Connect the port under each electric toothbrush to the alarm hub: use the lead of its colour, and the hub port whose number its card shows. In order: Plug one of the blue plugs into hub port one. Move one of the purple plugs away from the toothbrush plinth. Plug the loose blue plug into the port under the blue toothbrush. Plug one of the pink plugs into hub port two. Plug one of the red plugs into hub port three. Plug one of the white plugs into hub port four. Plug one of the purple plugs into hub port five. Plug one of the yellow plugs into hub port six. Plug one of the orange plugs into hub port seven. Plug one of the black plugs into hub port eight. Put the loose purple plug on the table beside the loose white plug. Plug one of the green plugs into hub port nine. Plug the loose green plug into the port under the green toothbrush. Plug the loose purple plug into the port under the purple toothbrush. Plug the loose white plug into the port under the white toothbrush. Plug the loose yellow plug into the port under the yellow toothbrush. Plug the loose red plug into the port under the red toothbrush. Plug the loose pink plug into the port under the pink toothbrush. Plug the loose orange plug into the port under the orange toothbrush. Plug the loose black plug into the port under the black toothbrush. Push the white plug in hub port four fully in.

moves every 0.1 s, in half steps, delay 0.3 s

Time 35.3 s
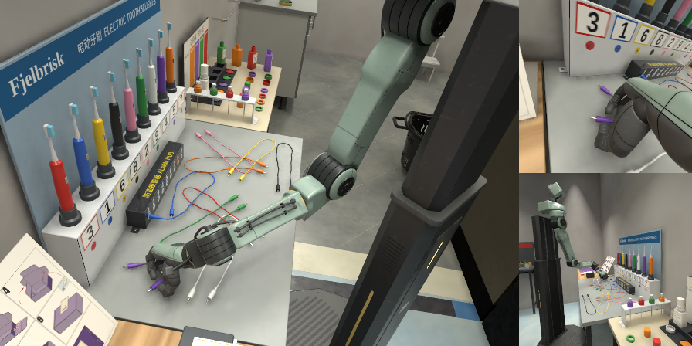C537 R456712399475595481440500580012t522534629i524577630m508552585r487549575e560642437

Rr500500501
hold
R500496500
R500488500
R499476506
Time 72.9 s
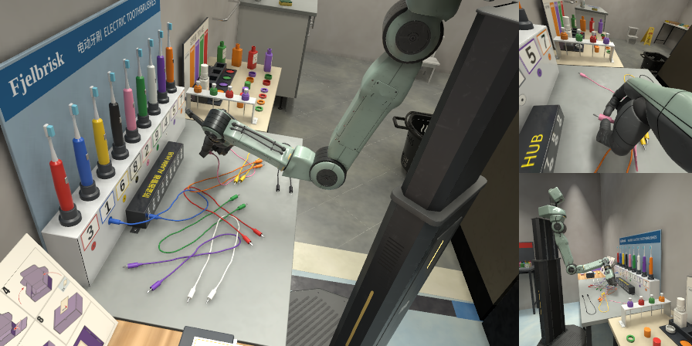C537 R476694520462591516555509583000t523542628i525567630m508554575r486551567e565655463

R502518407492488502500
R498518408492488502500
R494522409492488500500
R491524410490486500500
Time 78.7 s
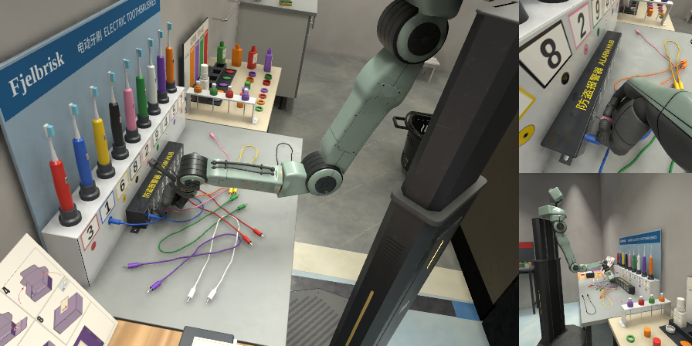C537 R446707463452586482518530594000t524541629i525567631m508554575r486551567e558653453

Rt500507497i501494496
R498500499i501493496
Rt501509496i502491495
hold
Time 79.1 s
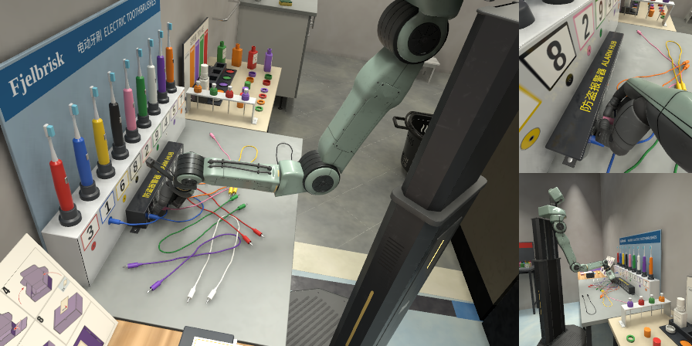C537 R445707463452586482518530594000t524541629i525567631m508554575r486551567e556652453

Rt501510495i502490494
R496500499500504500500t502517491i503484490m500500502r501500501
R490500500500510500500t503525485i505476483
R486500501500514500500t504526484i506475482m500500501
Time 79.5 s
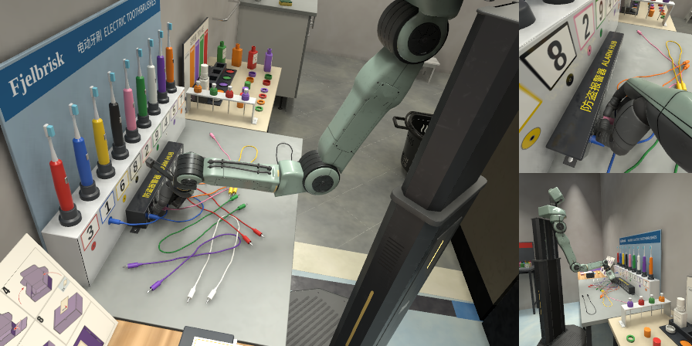C537 R445707463452586482518530594000t524542629i525567631m508554575r486551567e556652453

R482500502500516500500t504527483i506474481r500500499
R482500502502514500500m500500499
R479498505
R479498505
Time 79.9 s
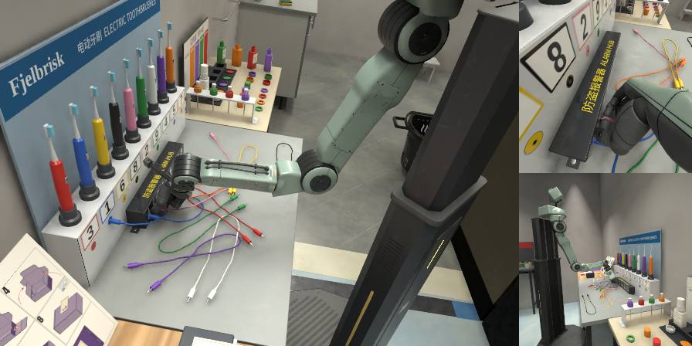C537 R443707463451586485524530592000t523542629i524567631m508554577r487552568e553651452

hold
hold
hold
R479496505499492502500
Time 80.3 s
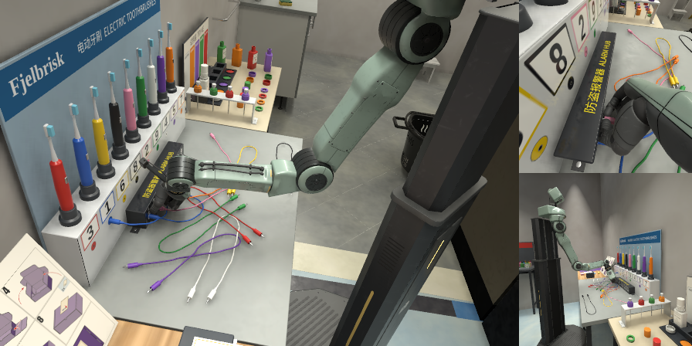C537 R443707463450586489529529591000t521543628i524567632m508554576r487551567e550650451

R479494507499486502500
hold
R477494506500496502500
hold
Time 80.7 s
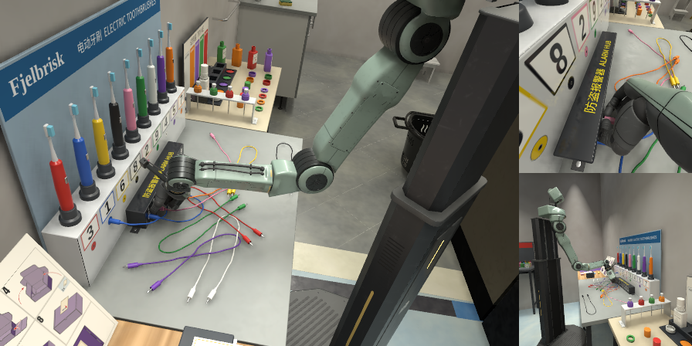C537 R443707463450586486526529592000t521543628i524567632m508554576r487551567e552651452

hold
R477496506
R477498506500498500500
R477494506
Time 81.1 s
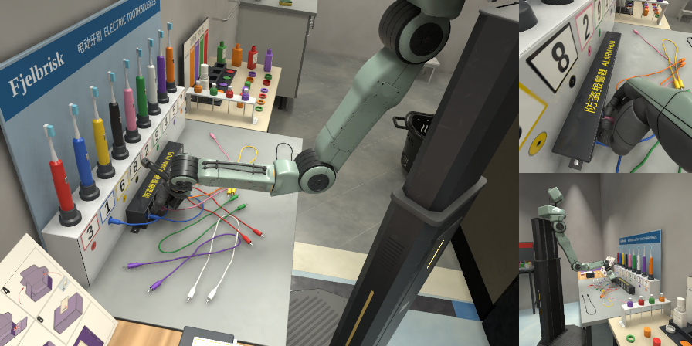C537 R443707463451586485523529593000t521543628i524567631m508554576r487551567e552651452

R477492506
R477494506500498502500
R477496506
hold
hold
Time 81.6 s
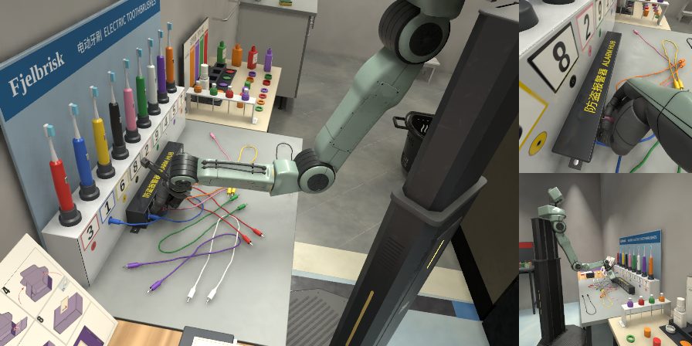C537 R443707463452586485523529593000t521543628i524567631m508554576r487551567e552651452

hold
R483496504
R486496503t504521488i505479486
R492496502t501507497i501492496
R497496503t500499500i500501500
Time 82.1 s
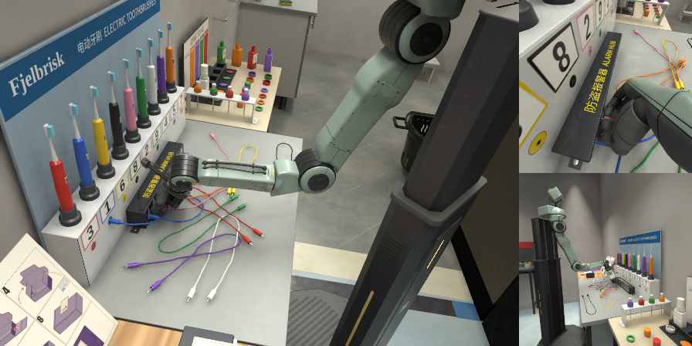C537 R443707463451586485523529593000t522543628i524567632m508554576r487551567e552651452

R499496502
Rt500499500i500501500
Rt500499500i500501500
Rt500497500i500503500
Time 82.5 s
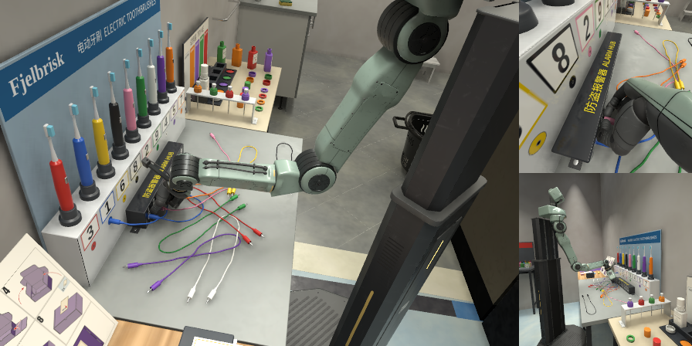C537 R443707463451586485522529593000t521542629i524568632m508554576r487551567e553651452

Rt500493500i499509499m500499504r500499503
Rt501493501i499511499m500500507r500499506
Rt501494501m500500507r500499506
Rt502496501i500501500m500500507r500499507
Rt502496501i500498500m500499506r500499506
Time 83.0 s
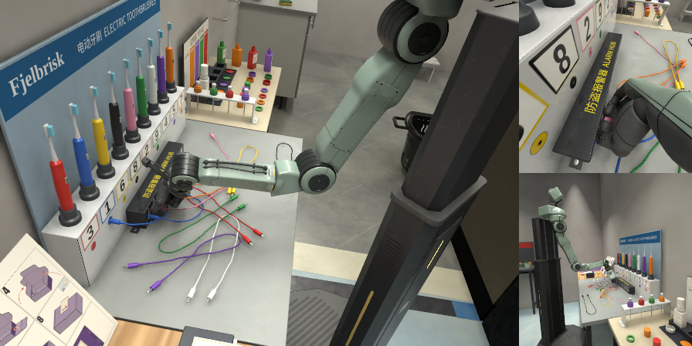C537 R443707463451586485522529593007t521537628i524575631m508553578r487551569e553651452

R502502500500498498500i500497500m500499505r500499505
R506504499499496496500
R512506499499496494500
R516508498499494494500t500501500
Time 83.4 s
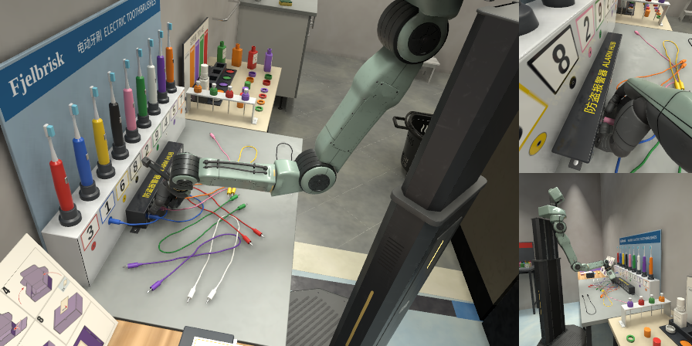C537 R443707463451586484521529593013t522533629i523577630m508553588r487549578e553651452

R514506499499494494500t500503500
R510504500t499504499
R506502501
hold
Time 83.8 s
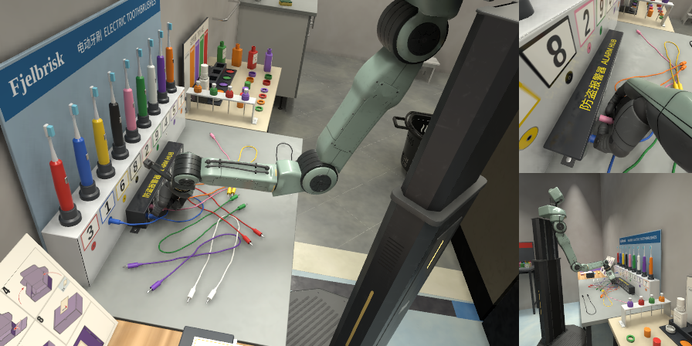C537 R446708463455587482519529594013t523533629i523577630m508552589r487549579e554652453

hold
Ri500498500
Rt500503500i500495500
hold
Rt500503500i500495500
Rt500503500i500495500
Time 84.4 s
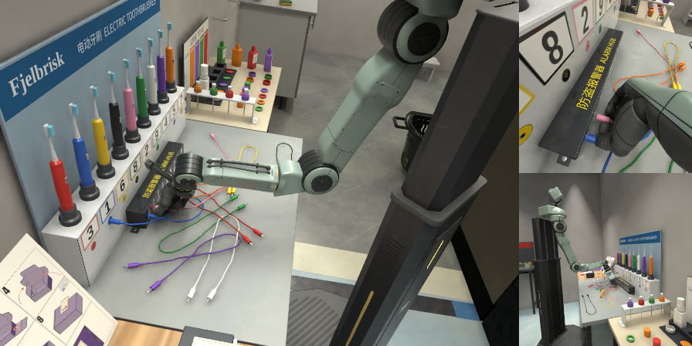C537 R447709463456588481519529594009t522536628i523576631m508552589r487549579e555652453

Rt501498500i501495500
Ri501495500
Rt500501499i500498499
Rt500507498i500496497m500500498r500500498
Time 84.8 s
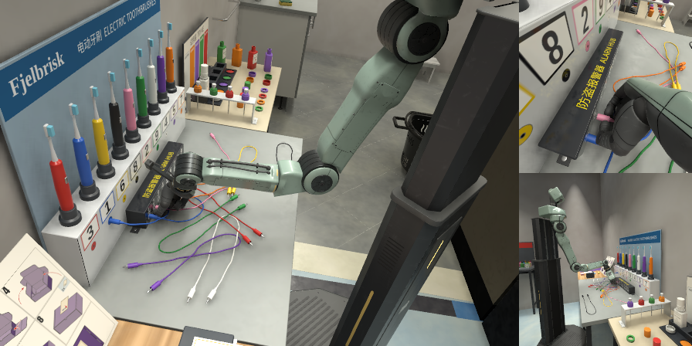C537 R447709463456588481519529594003t522539629i524570631m508552589r487549579e555652453

Rt501511496i502492495m500500496r500500496
Rt501511496i502491495
Ri502491495m500500496r500500497
Rt501510496m500500496r500500497
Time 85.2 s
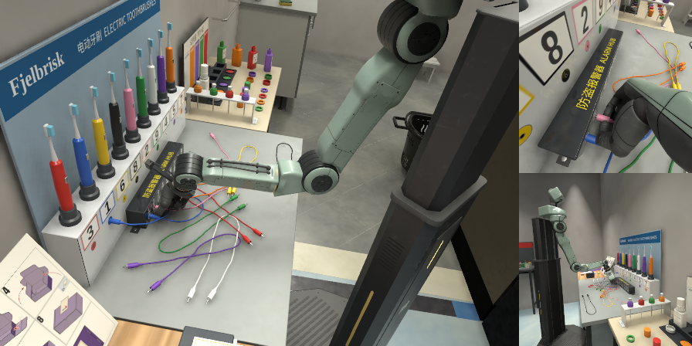C537 R447709463456588481519529594002t522539628i525567630m508552589r487549579e555652453

Ri501490495m500500496r500500497
Rm500500496r500501497
Rm500500496r500501497
hold
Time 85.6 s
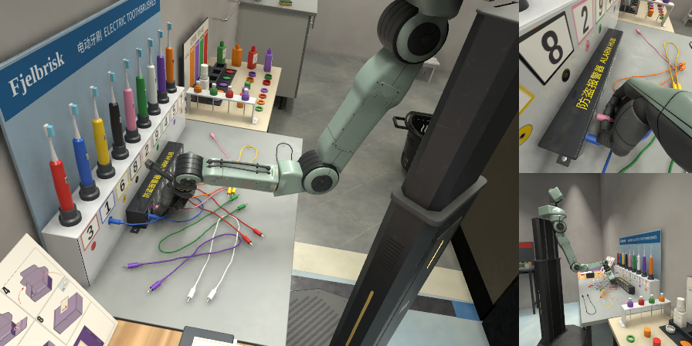C537 R447709463456588481519529594000t522541628i525567630m508553583r487549574e555652453

Rt502513494i503487493m500501497r500501497
R495500497500512498500t503521489i504480488m500501499
R491498496502522500500t504527485i504475483m500501499
R485498496502524500500t504527484r500501499
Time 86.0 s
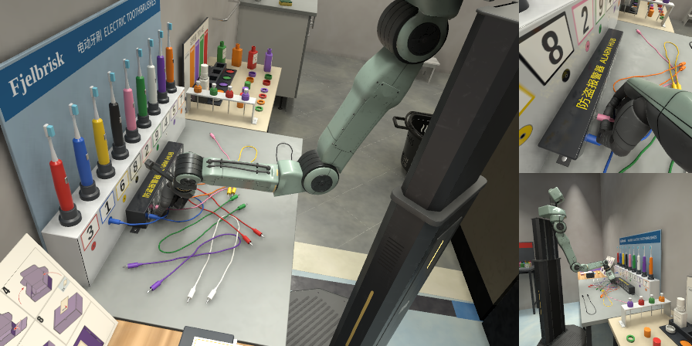C537 R447709463456588481519529594000t522541628i525567630m508553578r487550571e555652453

R485500497500522500500i504475482
R484498500m500500499
R482498500500504500500
R482500500
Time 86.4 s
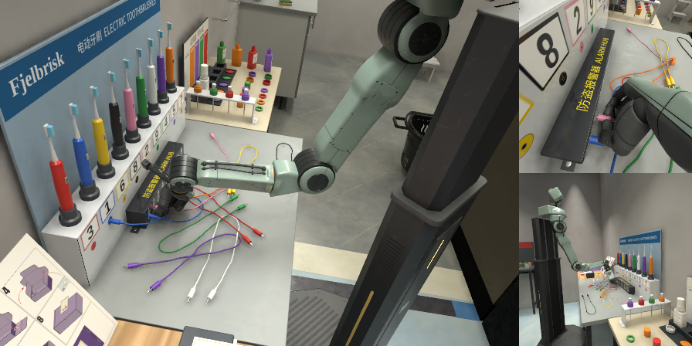C537 R446709463455588489533529590000t519543627i525566630m508554577r487551568e550650451

hold
hold
R479496499
R477496499
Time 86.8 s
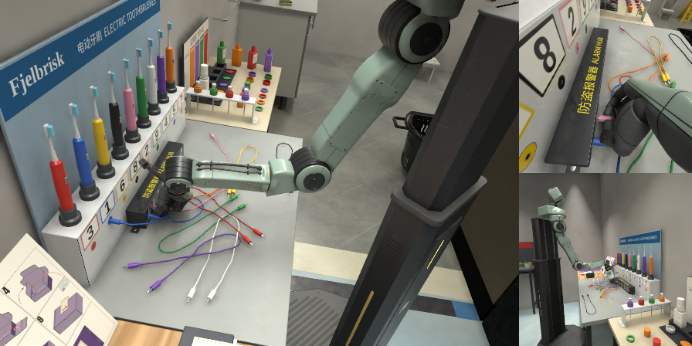C537 R445709463454588491537529588000t517543627i525566630m508554576r487552568e549649451

R477496499
hold
R479496499
hold
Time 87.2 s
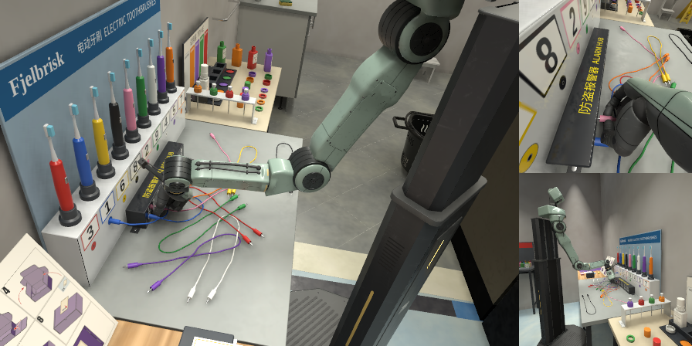C537 R445709463454588490537529588000t516544627i525566630m508554576r487552568e548649451

hold
R477494497500506502500
R475492498500512502500
R475496498500508500500
R477500499
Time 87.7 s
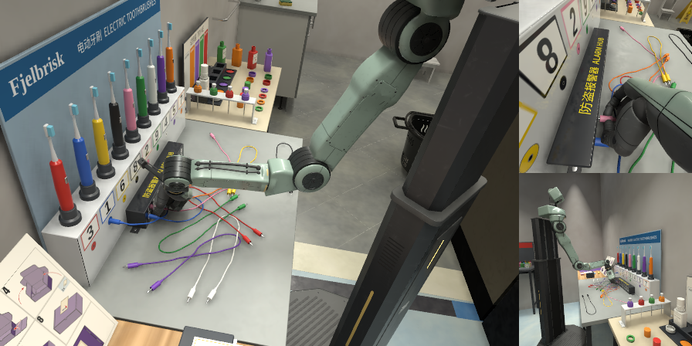C537 R445709463454588491537529588000t515544627i525566630m508554576r487552568e548649451

hold
R484496500
hold
hold
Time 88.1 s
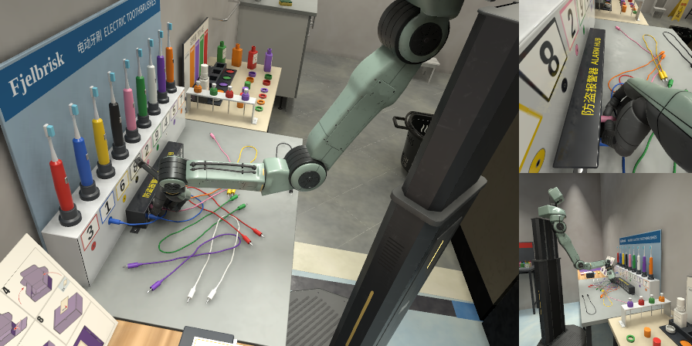C537 R444709463454588494542528586000t515544627i525566630m508554576r487552568e545648450

hold
R485496499t511522487i505477485m500500501
R489496498t509510495i502490493m500499506r500498505
R491496498500496502500t506496500i499506499m500499510r500497509
R493496498500492500500t505491502i498512501m500501509r500500508
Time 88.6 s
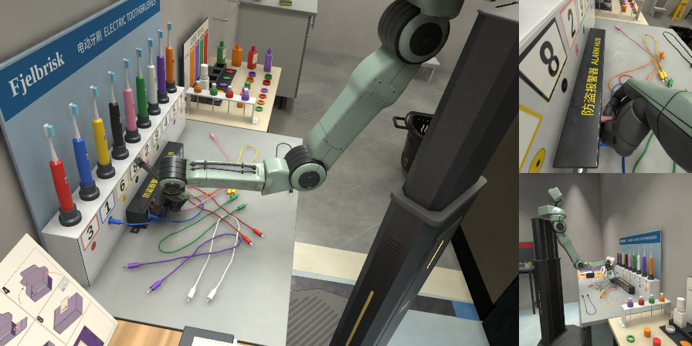C537 R444708463454588494542528586000t515544627i525566630m508554576r487552568e545648450

R496498499500490500500t506490502i498512501m500500507r500499508
R502500501500488500500t505491502i499508501m500500504r500499507
Rt505493501i499502500
Rt504495501i500499500r500500501
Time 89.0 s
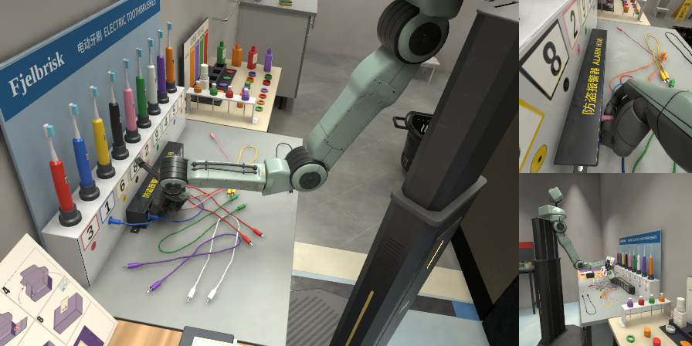C537 R443708463454588492540528587003t519540627i524572629m508553585r487549576e546648451

Rt503497501r500500498
Rt502498501i500499500
R498498499t502499501
R500492498
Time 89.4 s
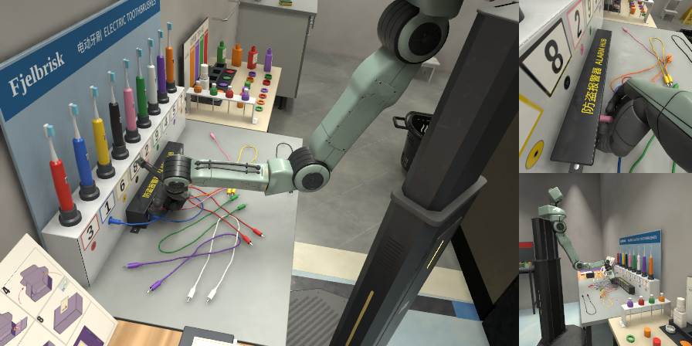C537 R444708463454588490535528589014t523533628i523579630m508553589r487548582e548649451

R504482499
R518468500t501500500
R536456497500498500500
R552452494500488500500t499502499
R562452491501476498500t498502499
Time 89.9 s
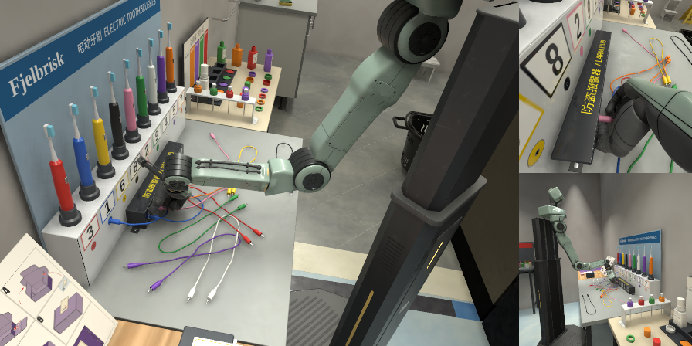C537 R444706463454588490535528589014t524532629i523578630m508553589r487548580e549650451

R561464489503458497500
R555480489506440499500t499501500
R547490491506432499500
R539494493506430501500
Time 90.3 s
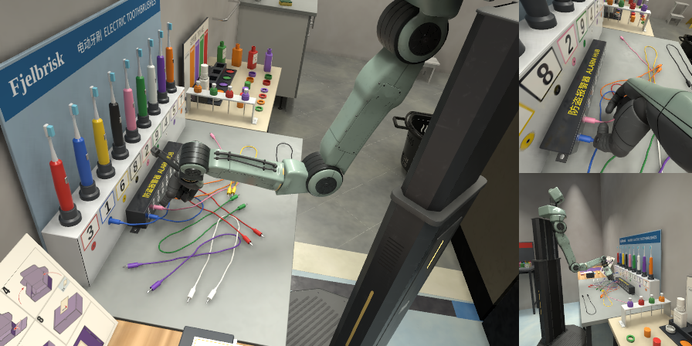C537 R455696461455588486526528592013t523533629i523578630m508553589r487548580e560653452

R535498492507432502500
R535500490507434502500
R533500490505436503500
R533500490505438503500
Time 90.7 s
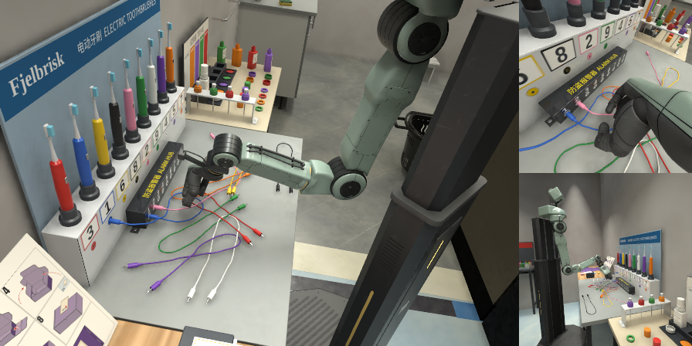C537 R466693458467590471479523595012t522534629i523578630m508553589r487548580e578657456

R531500491505440503500
R531500491503440505500
R531500491503440505500
R530500489503440505500
